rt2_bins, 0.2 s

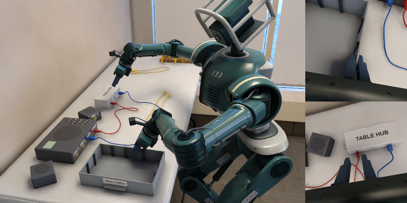R 487 -424 889, 44 -21 -87, -39 -92 2, 26. L 451 43 784, 53 -24 -81, -41 -91 0, 4. Base. Camera 512 1042 1525, -13 -88 -46, -99 17 -4

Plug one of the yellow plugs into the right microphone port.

0 128 128 128 128 128 128 194 112 134 128 128 127 127 255 128 128 128
